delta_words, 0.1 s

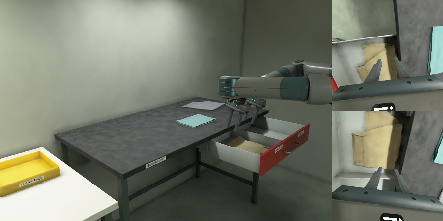R 532 536 1650, -16 97 16, -69 -22 69, 45. L 393 536 1521, -16 98 15, -68 -22 70, 45. Base. Camera 1432, 0 27 96, 100 2 0

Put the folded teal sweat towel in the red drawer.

R left 11 up 24 away 11 tipnear 5 tipright 5 open 5 L left 11 up 24 away 11 tipnear 5 tipright 5 open 4 B500500500
